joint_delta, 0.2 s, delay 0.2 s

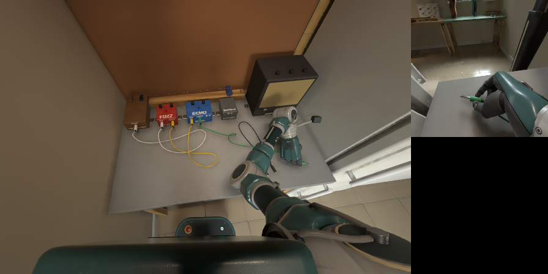R joints 31 -6 43 72 -71 -115 163, 370 -424 26, -19 -58 -79, -94 33 -2, 1, tips 15 35 124, 17 58 126, 7 44 65, -10 41 57, -21 41 52. Torso joints 723. Base. Head -1 59. Camera 121 -5 669, 51 -1 -86, -2 -100 0

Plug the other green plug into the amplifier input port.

R436483405638516508380499t502508498i500491497m500500499r499502499l500500500 T501 B500500500
